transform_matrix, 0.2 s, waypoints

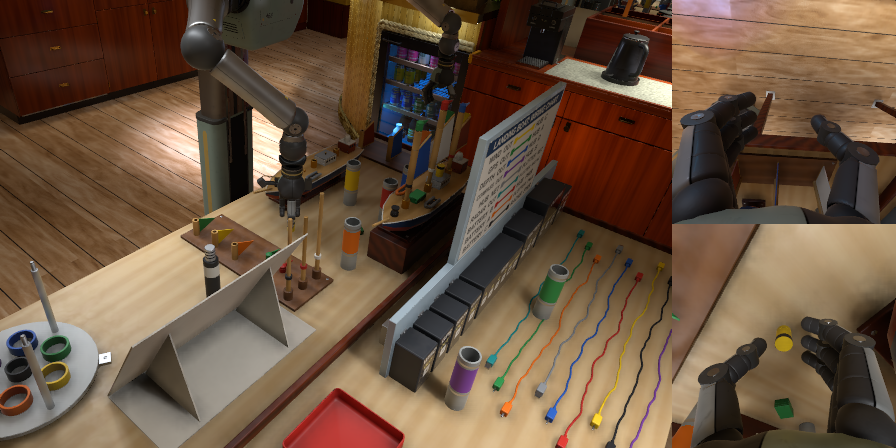R 448 -364 866, -1 0 -100, -61 79 0, 40, tips 0 -30 145, 23 28 146, 0 28 147, -23 28 146. L 536 538 975, -1 5 -100, 99 -12 -1, 63, tips 0 41 145, 23 -40 146, 0 -40 147, -23 -39 146. Base. Camera 1154 -1395 1726, -39 72 -57, 85 52 7
right matrix: -0.793 -0.610 -0.007 0.448 -0.610 0.793 -0.004 -0.364 0.008 0.001 -1.000 0.866; gripper: 0.040; thumb: 0.000 -0.030 0.145; index: 0.023 0.028 0.146; middle: 0.000 0.028 0.147; ring: -0.023 0.028 0.146
left matrix: 0.125 0.992 -0.007 0.536 0.991 -0.125 0.052 0.538 0.051 -0.014 -0.999 0.975; gripper: 0.063; thumb: 0.000 0.041 0.145; index: 0.023 -0.040 0.146; middle: 0.000 -0.040 0.147; ring: -0.023 -0.039 0.146
base: 0.000 0.000 0.000

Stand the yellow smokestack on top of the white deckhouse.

right matrix: -0.792 -0.611 -0.001 0.450 -0.611 0.792 -0.006 -0.362 0.004 -0.004 -1.000 0.849; index: 0.023 0.027 0.147
left matrix: 0.125 0.992 -0.007 0.536 0.991 -0.124 0.054 0.539 0.053 -0.013 -0.999 0.974; thumb: 0.000 0.042 0.145; ring: -0.023 -0.040 0.146
